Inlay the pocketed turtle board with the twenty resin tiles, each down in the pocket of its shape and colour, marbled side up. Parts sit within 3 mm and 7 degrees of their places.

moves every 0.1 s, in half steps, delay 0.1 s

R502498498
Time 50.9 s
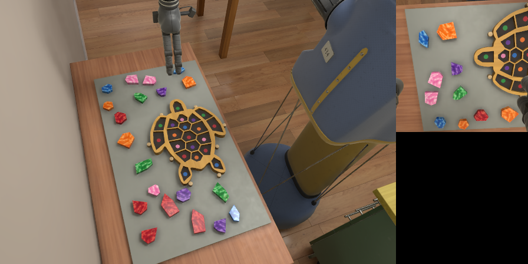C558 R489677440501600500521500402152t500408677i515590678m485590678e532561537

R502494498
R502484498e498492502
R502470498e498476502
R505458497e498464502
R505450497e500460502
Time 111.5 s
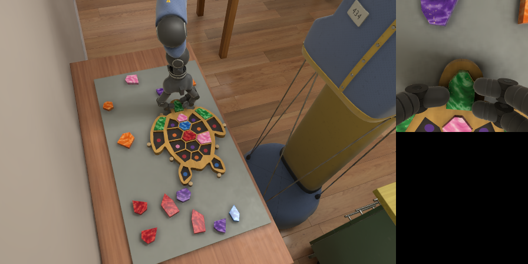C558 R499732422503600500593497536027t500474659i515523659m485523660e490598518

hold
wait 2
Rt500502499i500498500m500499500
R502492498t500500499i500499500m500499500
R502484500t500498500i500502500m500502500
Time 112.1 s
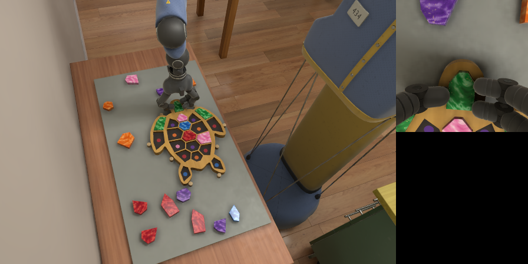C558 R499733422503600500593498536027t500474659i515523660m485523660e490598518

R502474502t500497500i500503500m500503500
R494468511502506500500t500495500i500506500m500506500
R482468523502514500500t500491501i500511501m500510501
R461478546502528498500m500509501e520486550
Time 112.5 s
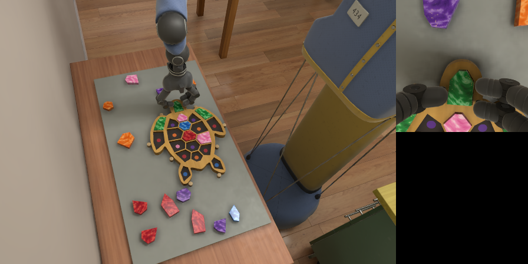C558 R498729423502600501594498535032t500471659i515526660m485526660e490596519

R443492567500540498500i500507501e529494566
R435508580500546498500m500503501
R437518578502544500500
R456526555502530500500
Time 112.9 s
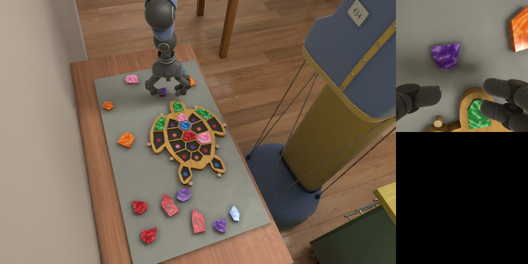C558 R487727435504600500599496510049t500463659i515535661m485535661e496594532

R474526530502518500500
R490526508
R500524502
R504516499500500502500
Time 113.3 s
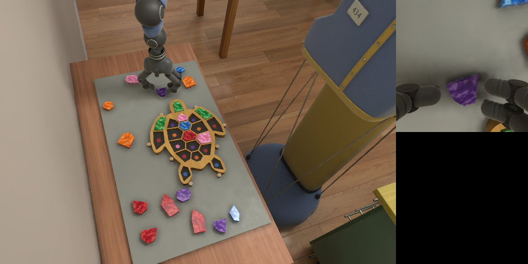C558 R480733444505600501600496494049t500463660i515535661m485535661e498598537

hold
hold
hold
R502498498t500505499i500496499m500496499
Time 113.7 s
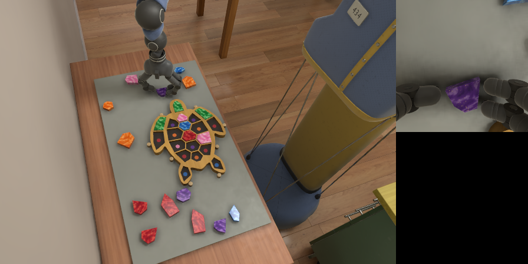C558 R480736444504600501600496494049t500463660i515535661m485535661e498599537

Ri500495499m500495499
hold
R504498499t500505500i500495500m500494500
Rt500506500i500495500m500495500
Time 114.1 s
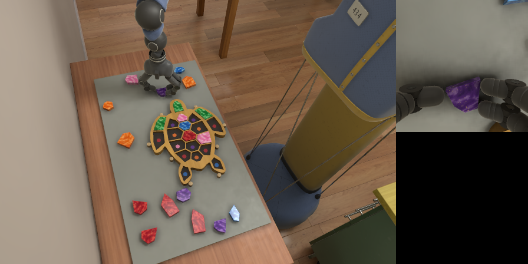C558 R480736444504600501600496494040t500468659i515531660m485531660e498599537

Ri500495500m500495500
Rt500500499i500499499m500499499
R502498498t500502498i500498499m500498498
Rm500497498
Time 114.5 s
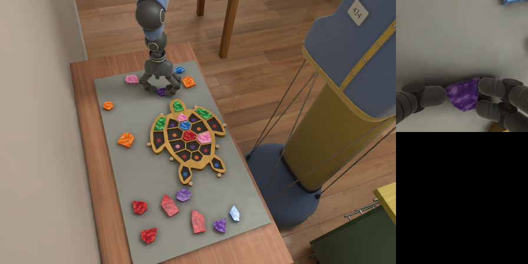C558 R481736444504600501600496494036t500470659i515528660m485528660e498599537

R502496498t500503498
R502484498t500503499m500498500
R505470497i500498499e501486504
R514458488500508502500e501480504
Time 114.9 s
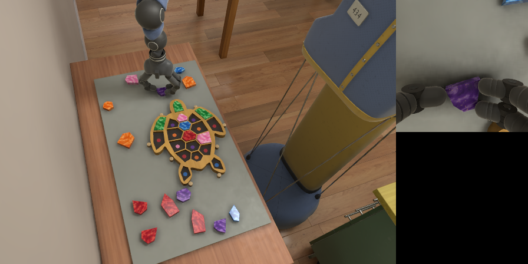C558 R480734444504600501600496494035t500470658i515528660m485527660e498599537

R527456474500522500500e498486498
R547460455500538500500e491492482
R563470440500552500500t500503499i500497499
R574480428500562500500
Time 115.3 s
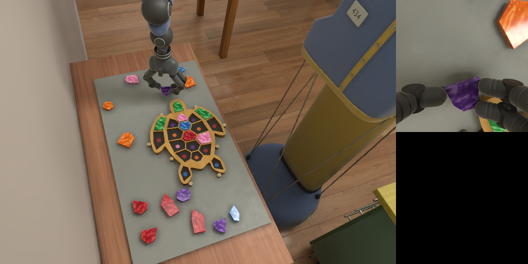C558 R487726437503600500597497474035t500470658i515528660m485527660e498596536

R580494425500566498500t500504499m500497499e472516442
R583498421500570498500e471516434
R581502423500568500500e472520430
R573506432500562500500e476524431
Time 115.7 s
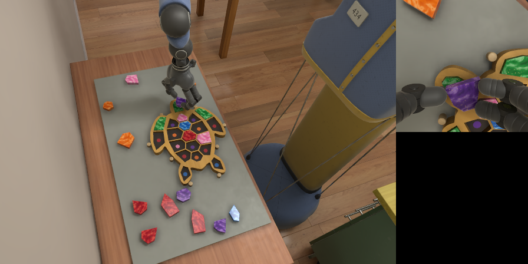C558 R503725421502600499573497432035t500470659i515528660m485527660e492598523

R561508442498552500500
R544510459498538498500
R529508475500524498500
R516506489500512500500
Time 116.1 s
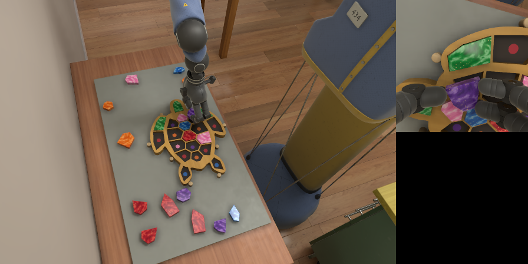C558 R514727410502600498547497412035t500470659i515528660m485527660e487602510

R507500495
Rt500503499m500498500
hold
hold
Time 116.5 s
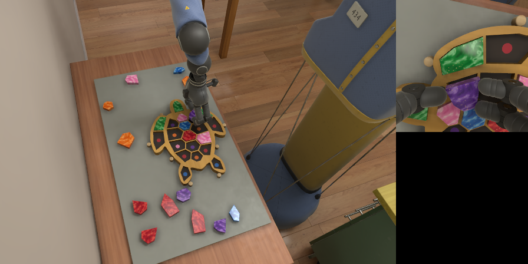C558 R515728409502600498544497410035t500470659i515528660m485527660e487603508

R500502498500496500500m500498499
R500506498498494498500
R500508498
R502508498500498500500
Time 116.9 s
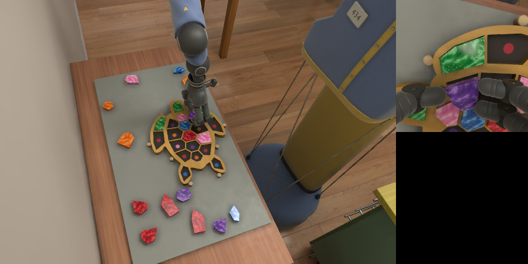C558 R515729409503600497546496412035t500470659i515528660m485527660e487604508

R504510499
R504510499
R502508498
R502506500
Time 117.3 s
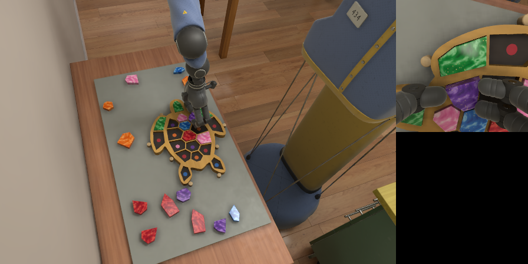C558 R515732409503600498547497412035t500470659i515528660m485527660e487606508

R502504500
hold
hold
hold
